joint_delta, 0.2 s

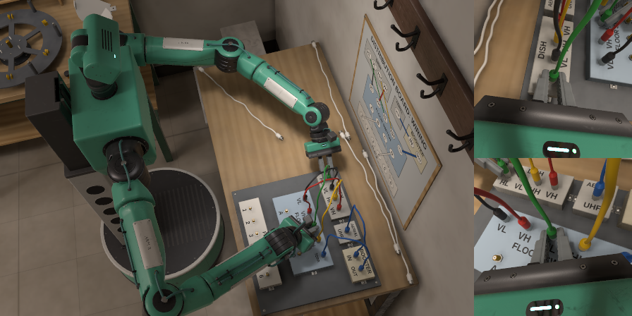R joints 88 87 -104 110 94 -27 -13, 581 -451 42, 64 37 -67, 50 -87 0, 13. L joints 81 -10 -92 45 120 -46 -51, 684 -288 47, -1 -75 -66, -100 0 1, 14. Torso joints 606. Base. Camera 339 -1004 1542, 4 50 -87, 97 -22 -9

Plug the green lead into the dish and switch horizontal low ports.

R499501501500502499498487 L500500500500500499501486 B500500500
